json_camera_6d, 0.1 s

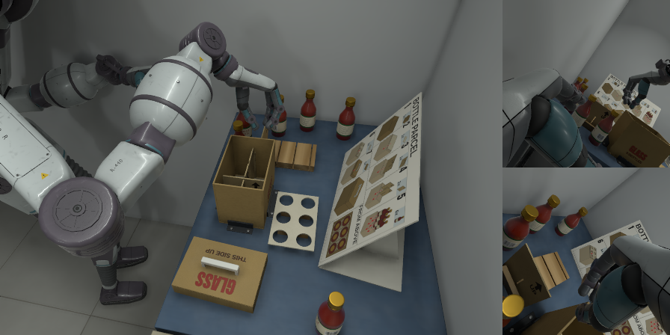R 26 -121 919, 14 86 49, 95 -25 16, 12, tips 21 42 153, 30 74 154, 6 74 154. L -290 -233 1119, 48 79 -39, -87 48 -9, 119, tips 21 13 152, 30 -130 154, 6 -130 154. Camera 776, -3 -70 -72
{"right": {"position": [0.026, -0.121, 0.919], "rotation": [-0.263, -0.446, 0.855, 0.955, -0.249, 0.164], "gripper": 0.012, "thumb": [0.021, 0.042, 0.153], "index": [0.030, 0.074, 0.154], "middle": [0.006, 0.074, 0.154]}, "left": {"position": [-0.290, -0.233, 1.119], "rotation": [-0.113, -0.385, -0.916, -0.872, 0.480, -0.094], "gripper": 0.119, "thumb": [0.021, 0.013, 0.152], "index": [0.030, -0.130, 0.154], "middle": [0.006, -0.130, 0.154]}}

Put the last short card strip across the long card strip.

{"right": {"position": [0.028, -0.130, 0.938], "rotation": [-0.109, -0.463, 0.880, 0.990, -0.131, 0.053], "gripper": 0.012, "thumb": [0.021, 0.042, 0.153], "index": [0.030, 0.074, 0.154], "middle": [0.006, 0.075, 0.154]}, "left": {"position": [-0.291, -0.233, 1.119], "rotation": [-0.113, -0.386, -0.915, -0.872, 0.480, -0.094], "gripper": 0.119, "thumb": [0.021, 0.013, 0.152], "index": [0.030, -0.130, 0.154], "middle": [0.006, -0.130, 0.154]}}
